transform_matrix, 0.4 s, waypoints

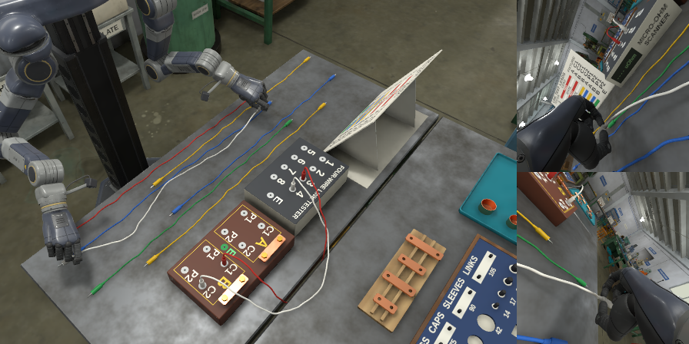R 455 -456 70, 21 -40 -89, 94 -16 30, 0, tips 17 37 105, 21 57 108, 6 45 62, -10 42 56, -22 42 50. L 445 298 70, 26 40 -88, -95 -5 -31, 1, tips 17 -35 107, 18 -57 108, 6 -45 62, -10 -42 56, -22 -42 50. Base. Camera 1149 -499 1058, -42 46 -78, 74 67 -1
right matrix: 0.265 0.940 0.215 0.455 0.901 -0.162 -0.403 -0.456 -0.343 0.300 -0.890 0.070; gripper: 0.000; thumb: 0.017 0.037 0.105; index: 0.021 0.057 0.108; middle: 0.006 0.045 0.062; ring: -0.010 0.042 0.056; little: -0.022 0.042 0.050
left matrix: 0.164 -0.951 0.261 0.445 -0.914 -0.047 0.403 0.298 -0.371 -0.305 -0.877 0.070; gripper: 0.001; thumb: 0.017 -0.035 0.107; index: 0.018 -0.057 0.108; middle: 0.006 -0.045 0.062; ring: -0.010 -0.042 0.056; little: -0.022 -0.042 0.050
base: 0.000 0.000 0.000

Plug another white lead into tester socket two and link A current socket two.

right matrix: 0.305 0.852 0.426 0.469 0.917 -0.143 -0.371 -0.430 -0.255 0.504 -0.825 0.107; thumb: 0.019 0.044 0.101; index: 0.020 0.048 0.102; middle: 0.006 0.045 0.063; ring: -0.011 0.044 0.055
left matrix: 0.263 -0.856 0.446 0.459 -0.920 -0.084 0.382 0.295 -0.289 -0.511 -0.810 0.108; gripper: 0.000; thumb: 0.018 -0.045 0.102; index: 0.020 -0.048 0.103; middle: 0.006 -0.045 0.063; ring: -0.011 -0.044 0.056
